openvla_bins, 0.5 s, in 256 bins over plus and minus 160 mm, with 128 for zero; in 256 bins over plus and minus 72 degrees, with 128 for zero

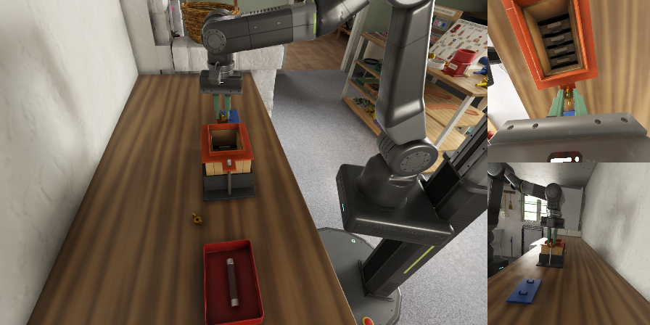R -63 -142 710, -3 75 66, -100 -2 -2, 17. Base. Camera 502, 3 -75 -67

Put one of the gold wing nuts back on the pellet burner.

128 128 128 128 131 130 78 128 128 128
